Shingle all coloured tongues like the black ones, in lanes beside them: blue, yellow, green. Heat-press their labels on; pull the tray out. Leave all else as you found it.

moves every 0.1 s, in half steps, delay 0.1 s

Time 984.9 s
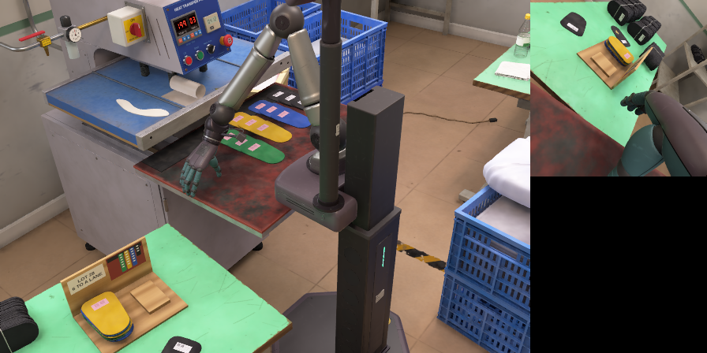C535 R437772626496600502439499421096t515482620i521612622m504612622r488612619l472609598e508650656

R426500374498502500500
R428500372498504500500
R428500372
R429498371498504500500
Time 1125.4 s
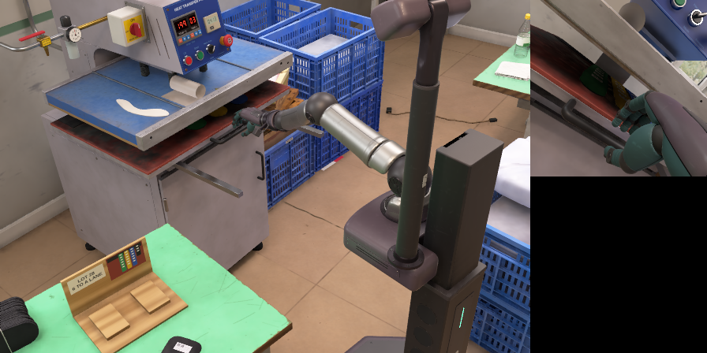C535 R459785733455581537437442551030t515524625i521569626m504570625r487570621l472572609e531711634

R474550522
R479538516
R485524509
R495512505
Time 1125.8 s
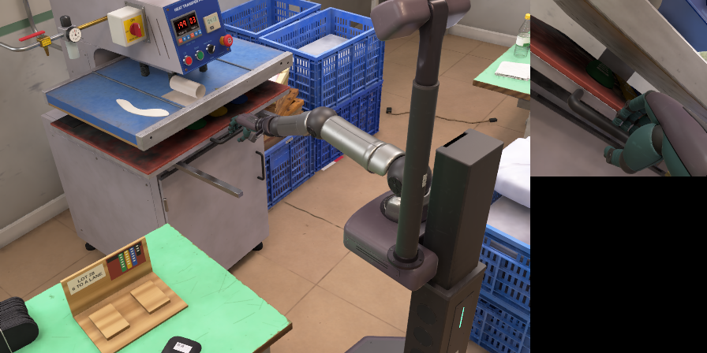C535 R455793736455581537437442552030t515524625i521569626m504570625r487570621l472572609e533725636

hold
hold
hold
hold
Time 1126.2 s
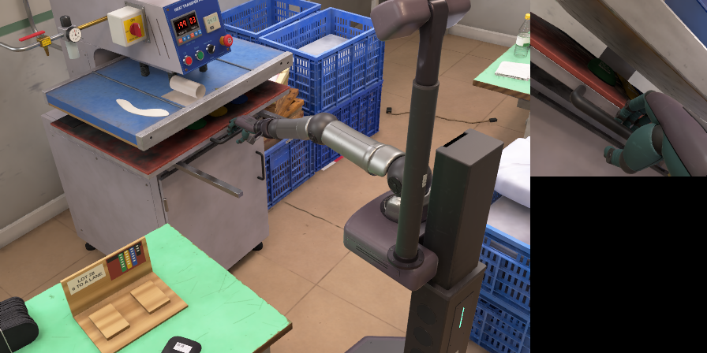C535 R454795737455581537437442551030t515524625i521569626m504570625r487570621l472572609e533729637

Rt500505500i500494500m500496501r500495500l500495500
hold
Rt500505500i500494500m500496500r500495500l500495500
Rt499505500i500494500m500494500r500495500l500495500
Rt499504500i500494500m500494500r500495500l500495500
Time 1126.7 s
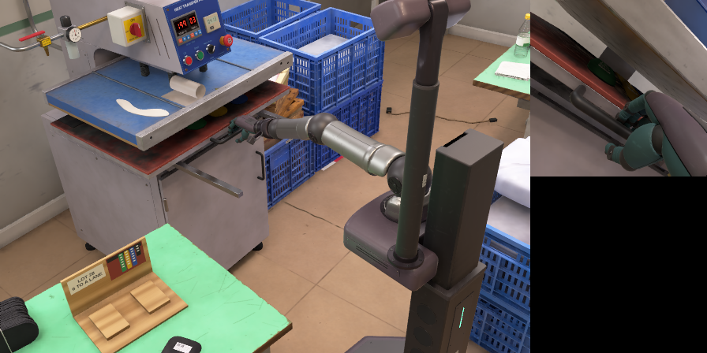C535 R454795737455581537437442551021t516529625i521563626m504566626r487565621l472568609e533729637

Rt500505500i500494500m500495500r500495500l501500500
Rt500505500i500494500m500494500r500495500l501501500
Rt500505500i500499500m500494500r500495500
Rt500505500i500499499m500494500r500495500
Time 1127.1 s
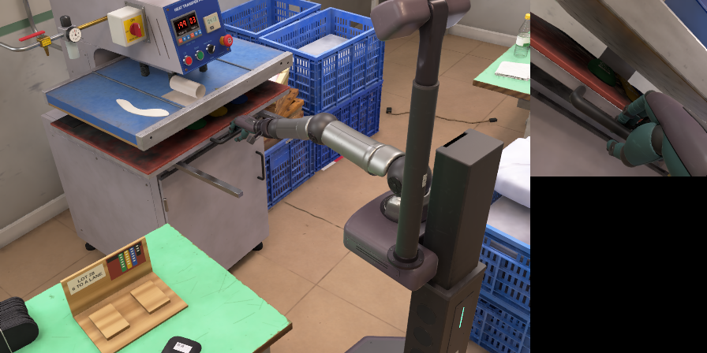C535 R453795737455581537437442551009t515535625i521559627m504559626r487559622l473567609e533729637

Rt500505500m500494500r500500499
R505500495t500505500r500501499
R511498492t500504499i500495499m500499499r500498499
R525498481500500498500t501514494i499489496m501497497r500498499l500499500
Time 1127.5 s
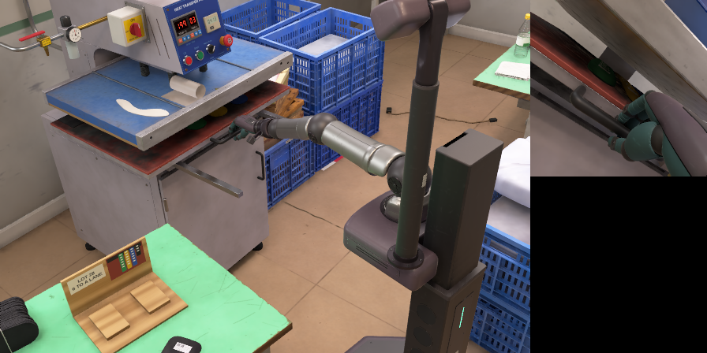C535 R453795737455581537437442551000t515540625i521559626m504552626r487559622l473567609e533729637

R544498465t503525487i499482493m501493495r501496499
R570498443497500496500t504530482i498476490m501489494r501493497l500497499
R599496421t504526484r501493497l500497499
R616496408498500498500
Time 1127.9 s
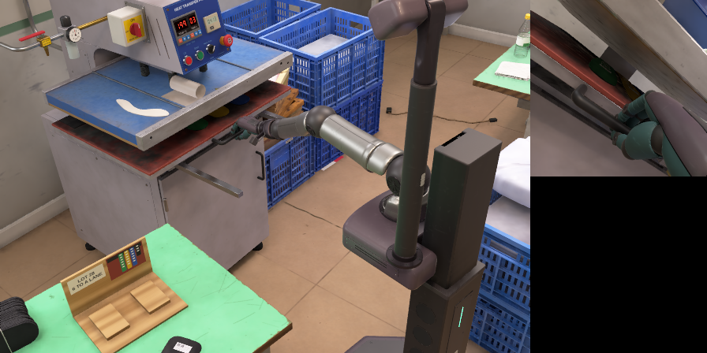C535 R457795734456582536436443551000t516549621i523560626m504554626r487561622l473569610e532721636

R623496400498500498500i495477490
R625496400r501495498
R623498400497500496500i495479491m500491495
R622498398
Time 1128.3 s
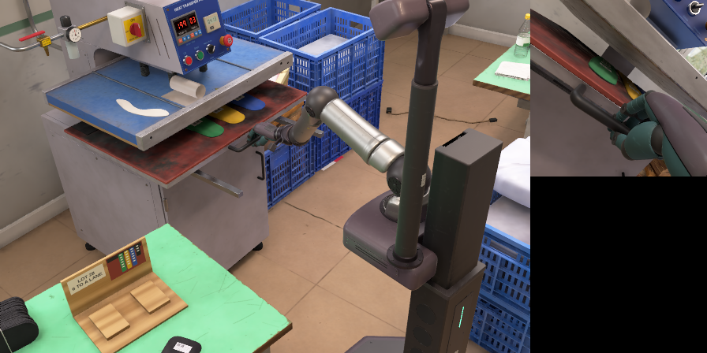C535 R475795721456583535436444552000t517548621i526558625m505552625r488559621l473568609e532703632

R622498398
R622498394499498496500
R620498397499498496500t501527484m501493497r500497499
R620498397499498496500
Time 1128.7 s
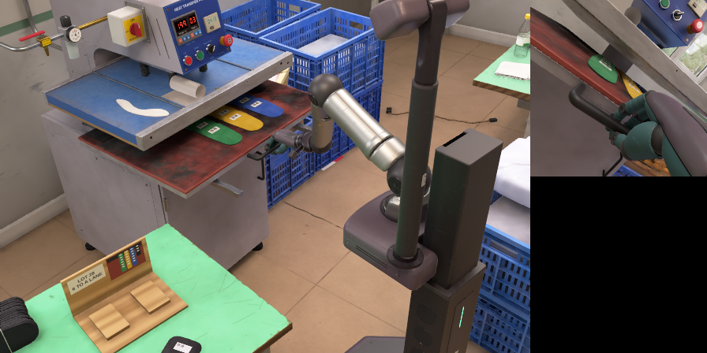C535 R493795706458584534436445554000t518548621i529557625m504551624r488559621l473568609e535692629

R620498397497498496500
R622498394
R622498394497498496500
R622498394t501527483i491480491l501498500
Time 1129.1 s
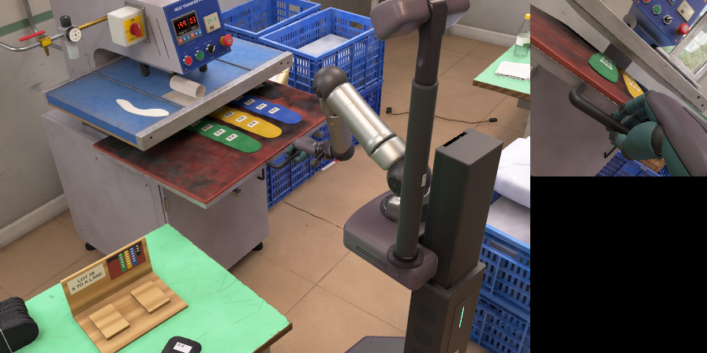C535 R511795692459585533435447554000t518548622i529557625m505551625r488559621l473568609e538686628

R620498395499498496500
R620498397499498496500
R623498400
R627498399497500496500
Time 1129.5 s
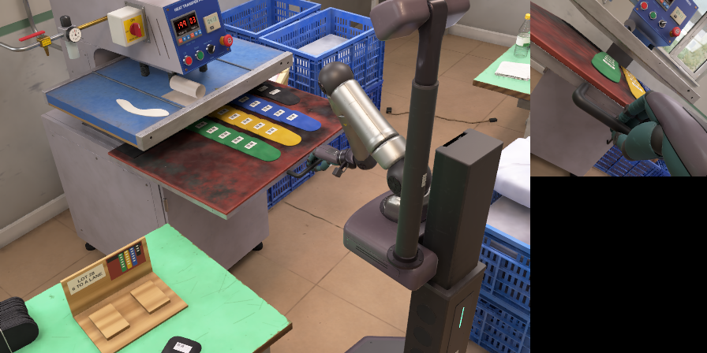C535 R529795676461586532433449554000t515549621i520558625m504552625r488560622l473569609e542684629

R626498397t505525485m500491495r500495498l501498500
R618498405495500497500
R600498419
R575496438
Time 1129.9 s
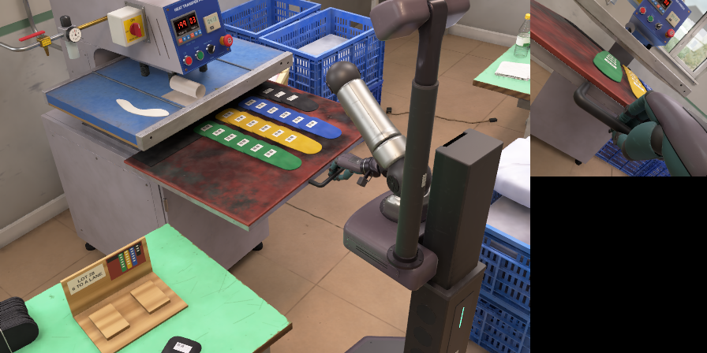C535 R547795661462587531432451554000t514549621i519558625m503552625r487559621l473568609e548687635

R549498460498502498500
R530498476
hold
R518496486498502498500
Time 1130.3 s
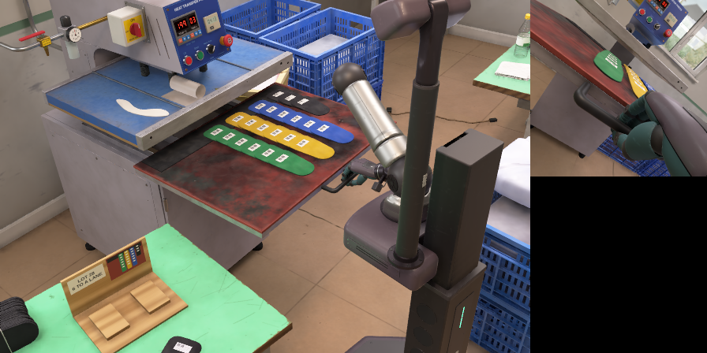C535 R555795655462588530431452554000t514549621i519559625m503552625r487559621l473569609e551690638

hold
hold
hold
R504498497500500500500
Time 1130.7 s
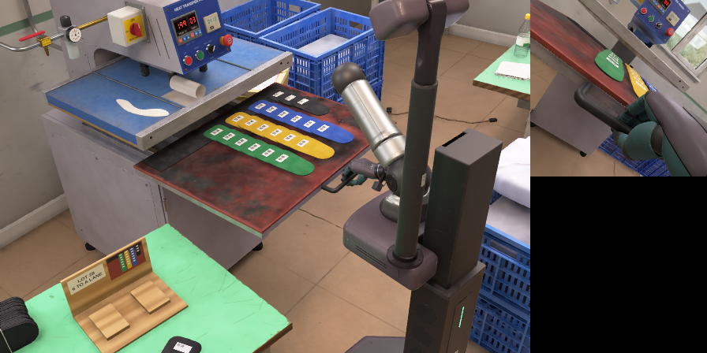C535 R555795654463588529431453554000t514550620i519560625m503553625r487560621l473569609e551689638

hold
R504498497
hold
R502500500500500500500
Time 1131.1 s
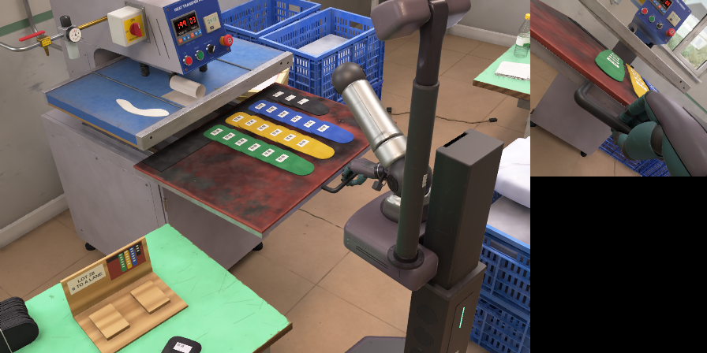C535 R555795655463588529430453554000t514550621i519559625m503552625r487559621l473568609e551689638

hold
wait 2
R502500500500500500500
Rt505524485r501497499l499499500
Rt505523485i501479492
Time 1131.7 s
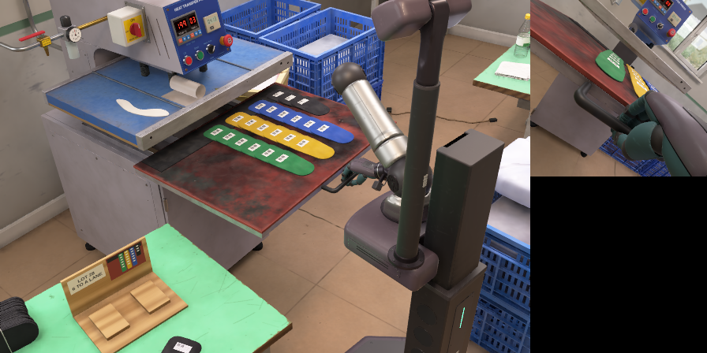C535 R555795655463588529430453553000t514549621i519558625m503551624r487558621l473567609e551689637

Rt505524485i501480492m501493497r501498500l500499500
Rt503520488i499484494m501495497r500499500l500499500
R508496488500502500500t499507496i496494498m500499499
R515494483500504502500t498498500i496502500m500502500r500502500l500501500
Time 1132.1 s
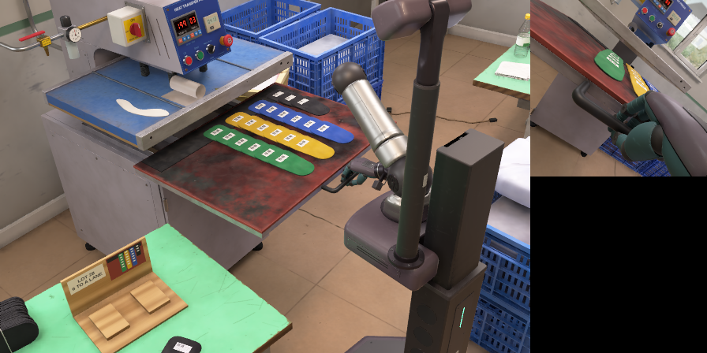C535 R555796655463588529430453554000t516549620i523558625m503550624r488557621l472567609e551689637

R515494483500506502500t499496500i498504500m500503500r500504500l500504500
R515494485t499494501i498504500m500504500r500504499l500504500
Rt499480503i499512499m500514499r500514500l501510500
Rt500468504i499520498m499529499r500522499l499522498
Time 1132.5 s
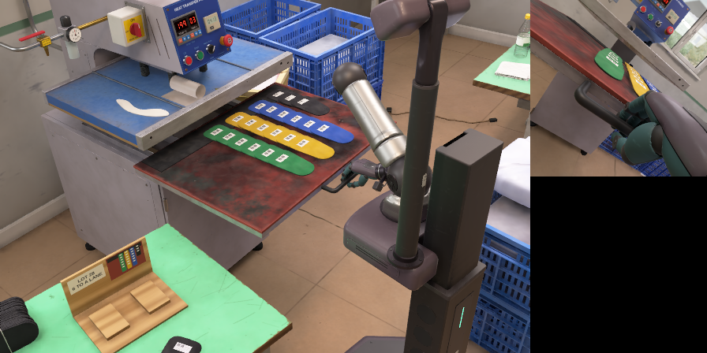C535 R556796654463588529431453555003t515544621i520566626m503558626r487565622l471574610e552689638

Rt500460503i499538496m502543496r500533498l501532490
Rt501468502i500532498m502539496r501527499l501524491
Rt500478500i501513500m502519499r501515499l502508496
Rm500501502r500504500l501496502
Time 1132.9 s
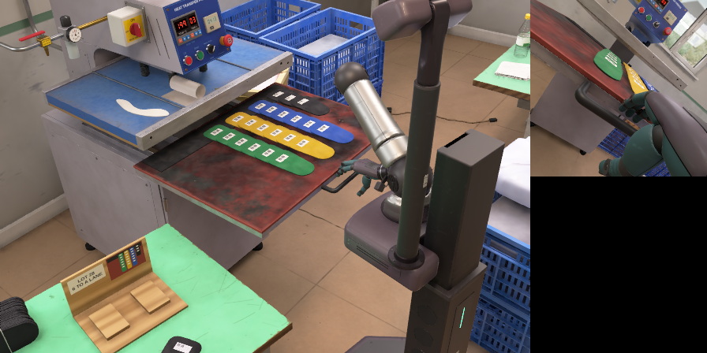C535 R557795653463588530432453556086t515502625i520603624m504603622r488599621l472605602e552689638

Rt500495499m500496503r500500501l499496502
Rm500496502l500496502
Rl500499501
hold
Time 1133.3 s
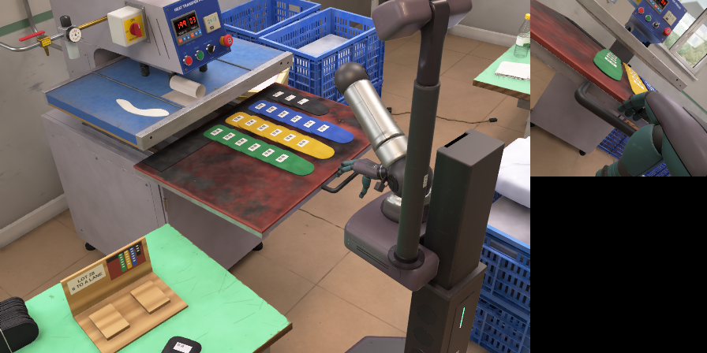C535 R557795653463588530432452555090t515495624i521600625m504600625r488600622l472600604e552689638

hold
hold
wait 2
R504490497
R507476495m500501500
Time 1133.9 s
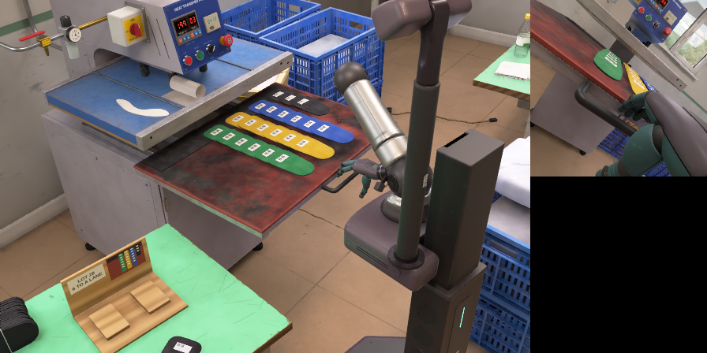C535 R557795653463588530432453556090t515495624i521600625m504599625r488600622l472599605e552689638

R514450489
R519424484
R521396482
R521376482
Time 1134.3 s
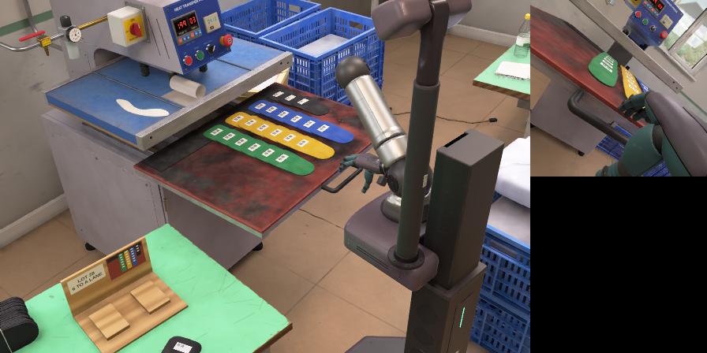C535 R559787652463588530432453555090t515495624i521600625m504600625r488600622l472599605e553683635

R519372484e510374386
R515380485
R512406489
R509430492
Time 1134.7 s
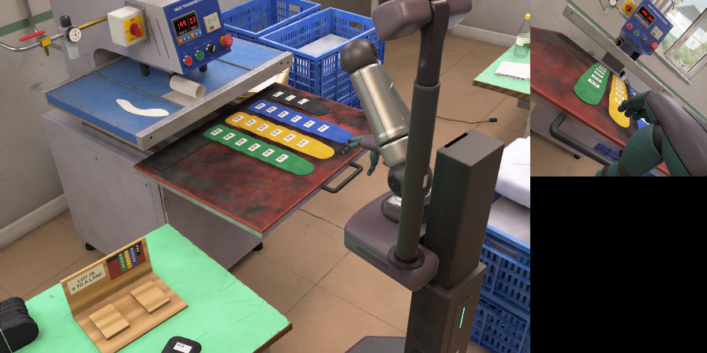C535 R562767649463588530432453555090t515495624i521600625m504600625r488600622l472599605e555664619

R507458496
R504478497
hold
hold
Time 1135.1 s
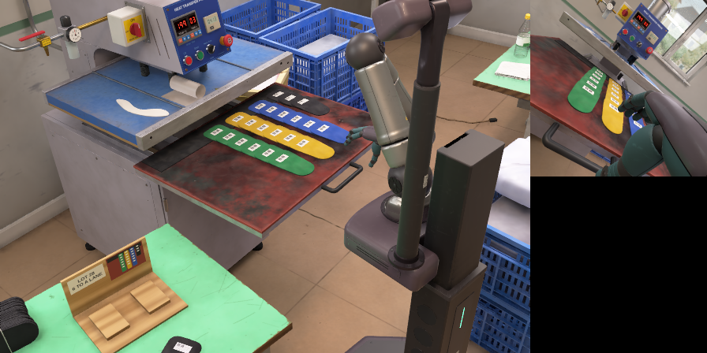C535 R563760649463588530432452556090t515495624i521600625m504600625r488600622l472599605e557655608

hold
hold
hold
hold
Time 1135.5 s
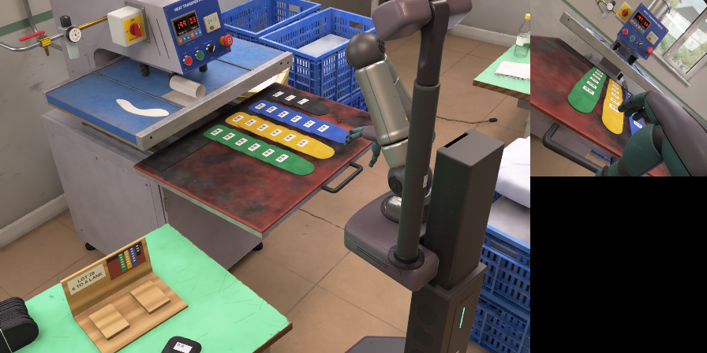C535 R562760649463588530432453556090t515495624i521600625m504600625r488600622l472599605e557655607

hold
hold
hold
hold
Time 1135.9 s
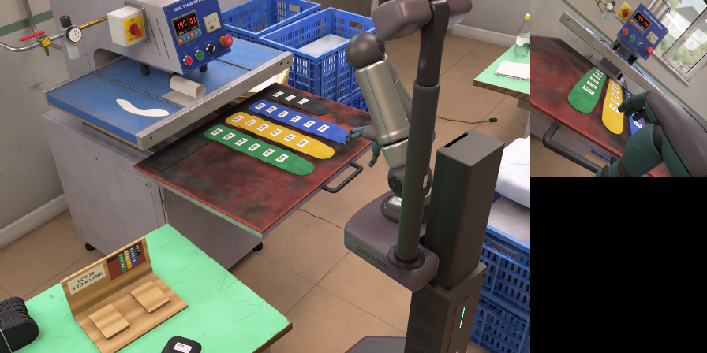C535 R562760649463588530432453556090t515495624i521600625m504600625r488600622l472599605e557655607

done
